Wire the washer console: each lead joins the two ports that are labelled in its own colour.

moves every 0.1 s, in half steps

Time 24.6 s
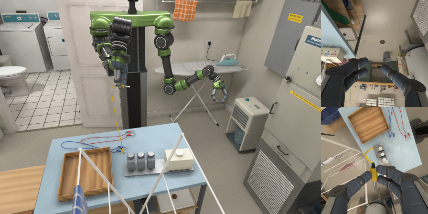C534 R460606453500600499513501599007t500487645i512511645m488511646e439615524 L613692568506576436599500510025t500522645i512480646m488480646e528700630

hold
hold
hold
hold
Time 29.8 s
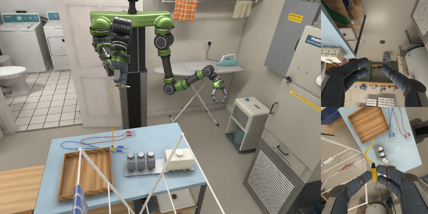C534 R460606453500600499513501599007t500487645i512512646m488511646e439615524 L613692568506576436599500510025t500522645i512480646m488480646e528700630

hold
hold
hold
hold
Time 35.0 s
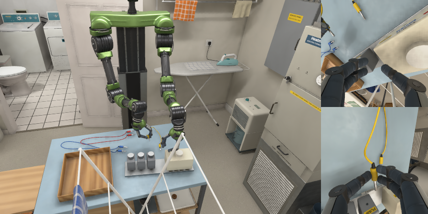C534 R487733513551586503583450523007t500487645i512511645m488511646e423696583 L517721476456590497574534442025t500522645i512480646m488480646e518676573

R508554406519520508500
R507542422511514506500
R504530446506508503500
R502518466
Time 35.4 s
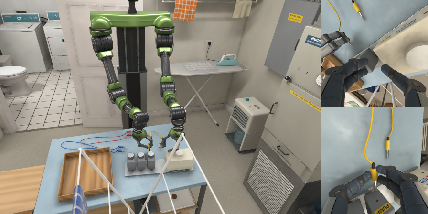C534 R488741498548588507587452510007t500487645i512511645m488511646e429689570 L517721476456590497574534442025t500522645i512480646m488480646e518676573

R499508482
R500502492
hold
hold
hold
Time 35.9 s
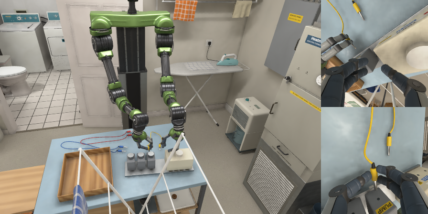C534 R488742496548588506587452510007t500487645i512511645m488511646e430687568 L517721476456590497574534442025t500522645i512480646m488480646e518676574

L500498502
hold
R500498502 L502498502
R502498502
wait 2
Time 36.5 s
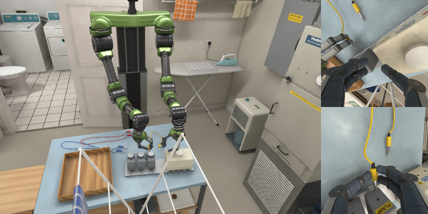C534 R489742496548588506587452510007t500487645i512511645m488511646e430687568 L518721476456590497574534442025t500522645i512480646m488480646e518676573

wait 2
R501498494 L499500504
R503500484498498500500 L499502504
R505500474496498499500 L502504502
R506500471 L502504502
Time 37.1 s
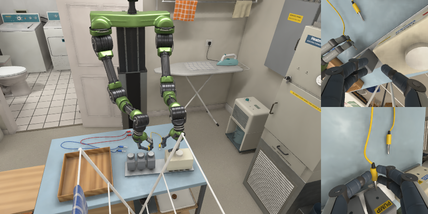C534 R489742494548588506587452511007t500487645i512511645m488511646e431686566 L518722476456590497574534442025t500522645i512480646m488480646e518676574

R505500472 L502504502
R504498478 L502504502
R502496480 L501506504
R501498484
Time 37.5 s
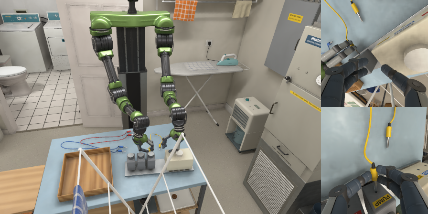C534 R490742490548588505587452512007t500487645i512511645m488511646e432684563 L518723476456590497574534442025t500522645i512480646m488480646e518676574

R501498484 L499504504
R501498484t500517492i500487495m500486494 L500504502
R501498484 L502506502
R501498484 L502506502
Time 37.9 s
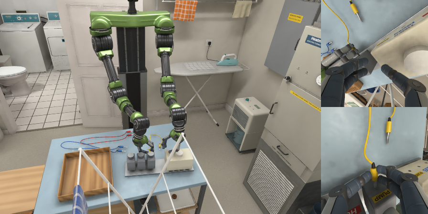C534 R490742487548588505587452512007t500487645i512512646m488512646e433682560 L518724476456590497574534442025t500522645i512480646m488480646e518677574

R501498486 L502504502
R500498488 L500504502
R500498490 L500504502
hold
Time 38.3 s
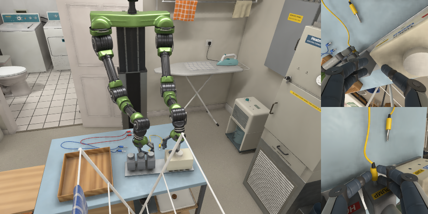C534 R491742485548588506587452512007t500487645i512512646m488512646e434680558 L519725476456590497574534442025t500522645i512480646m488480646e518677574

L500500502
hold
hold
R500498502
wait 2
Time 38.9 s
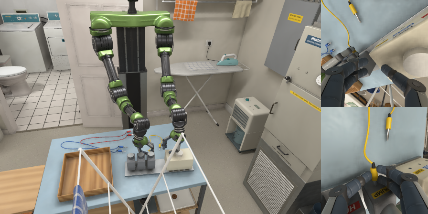C534 R491742485548588505587452512007t500487645i512512646m488512646e434680558 L519725476456590497574534442025t500522645i512480646m488480646e518677574

hold
hold
Ri500486493
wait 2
R498498500t500512495i500490496m500490496 L500504502
R498498498t500504499i500497499m500497499 L499510504
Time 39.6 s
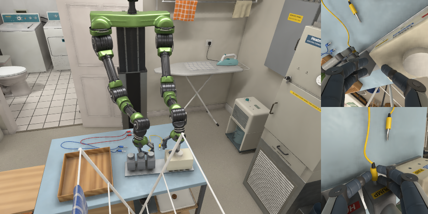C534 R491742485548588505587452512007t500487645i512512646m488512646e434680558 L519725476456590497574534442025t500522645i512480646m488480646e518677574

Rt500499500i500501500m500501500 L499516506
R500498500t500498500i500502500m500502500 L499520506
R499500506494502499500t500497500i500503500m500503500 L498526510
R500502512490504498500t500497500i500503500m500503500 L498532512t500502501
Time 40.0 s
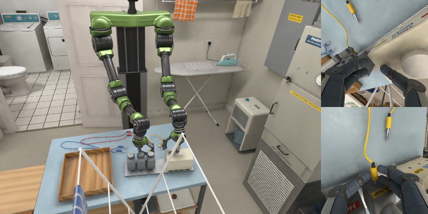C534 R491742485548588505587452512012t500484645i512514646m488514646e434680558 L519726476456590496574533442022t500519644i512480646m488480646e518677574

R498502520488506498500 L495536513t500504502
R498502522488508498500i500502500 L495536515t500506503
R499500518t500498500i500502500m500502500 L493536517t500509504
Lt500510505
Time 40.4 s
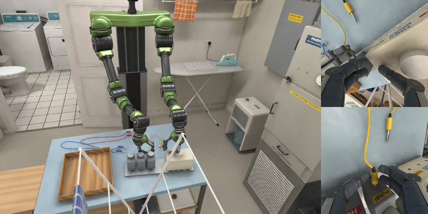C534 R490743488549587497587452512017t500482645i512517646m488516646e432685564 L520727476457590494574532441019t500516642i512480646m488480646e518677575

Lt500512505
Rt500504500i500497500m500497500 L493534517t500513505
Lt500515506
Lt500516506
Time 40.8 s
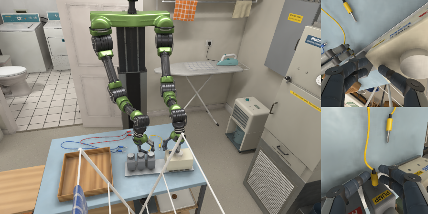C534 R491743488549587497587452512017t500483645i512516646m488516646e432685565 L520727476457590494574531441019t500516643i512480646m488480646e518677575

Rt500505500i500496500m500496500 Lt500517506
Rt500505500 Lt500519506
Rt500499500i500496500m500496500 Lt500519506
Rt500499500i500496501m500501500 Lt500520506
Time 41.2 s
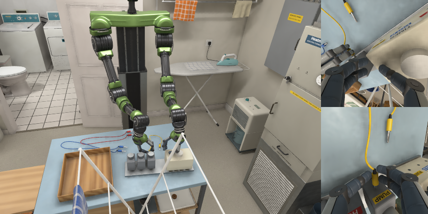C534 R490743488549587497587452512010t500485646i512511646m488514647e432685565 L519727476457590494574531441020t500517644i512480646m488480646e518677575

Lt500521506
Ri500496501 Lt500522506
Ri500494500 Lt500523506
Rt500508497i500494497m500495498 Lt500524505
Rt500522490i500485492m500484494 Lt500524505
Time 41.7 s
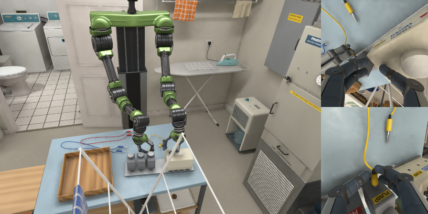C534 R490742488549587497587452512009t500484646i512508648m488514646e432685565 L519726476457590494574531441021t500518645i512480646m488480646e518677575

Rt500533480i500475485m500474488 Lt500525505
Rt500535477i500472483m500473486
Rt500533478 Lt500526505
Lt500527505
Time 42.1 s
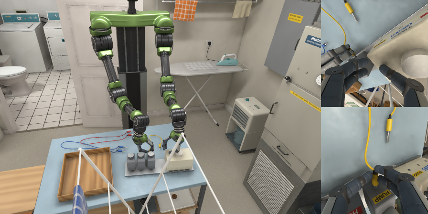C534 R490742488549587497587452512004t500488644i512508647m488512645e432685565 L519726476457590494574531441021t500518645i512480646m488480646e518677575

hold
Lt500528504
hold
Lt500529504
Lt500529504
R501502496 Lt500529504
R501502494 Lt500529504
R502502490 Lt500530504
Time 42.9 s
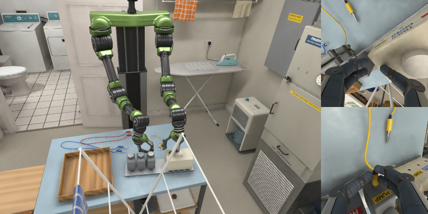C534 R490743488549587497587452512004t500489644i512508647m488512645e432685564 L519726476457590494574531441023t500520645i512480646m488480646e518677575

R502500488
R503500486
R503500484498500502500
R505500485
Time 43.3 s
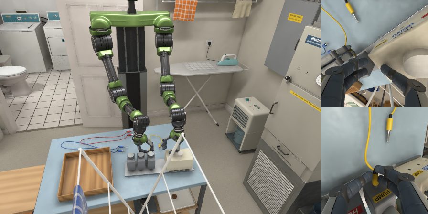C534 R490742488549587497587452512004t500489644i512508647m488512645e432684563 L519726477457590494574531441024t500521645i512480646m488480646e518677575

R505500483
R506500481 Lt500529503
R504500478
R504500478
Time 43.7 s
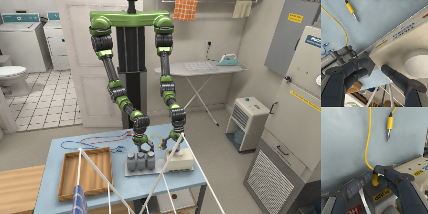C534 R490742487548587497587452512004t500489644i512508647m488512645e433684563 L519726477457590494574531441025t500522645i512480646m488480646e518678575

R504500478 Lt500528504
R506500481 Lt500528504
R505500483 Lt500528504
R505500483
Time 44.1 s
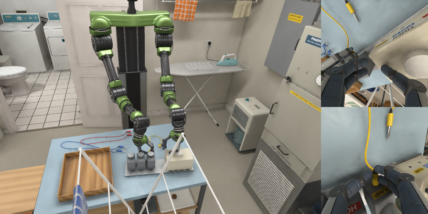C534 R491742485548587497587452512004t500489644i512508647m488512645e433683561 L519726477457590494574531441025t500521645i512480646m488480646e518678575

R503500482
R503500482
Lt500527504
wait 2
R504500491
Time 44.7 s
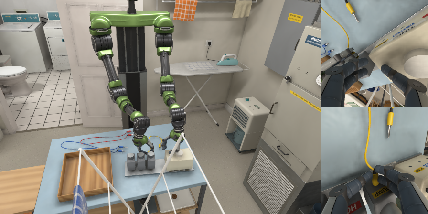C534 R491743485548588497587452512004t500489644i512508647m488512645e433682561 L519726477457590494574531441025t500522645i512480646m488480646e518678575

R503500496 Lt500526504
R502500498
R502500500t500531480i500473484m500474487
Rt500523487i500481489m500482491
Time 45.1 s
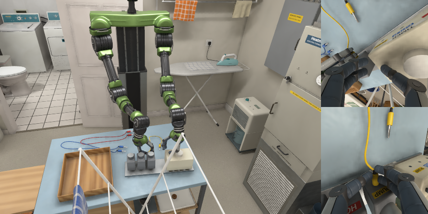C534 R490743485548587496587452512004t500489644i512508647m488512646e433683562 L519726477457590494574531441024t500520644i512480646m488480646e518678575

Rt500505497i500498497m500497498
Rt500491502i500511500m500508501
Rt500489502i500513500m500509501
Rt500489502i500514501m500510501
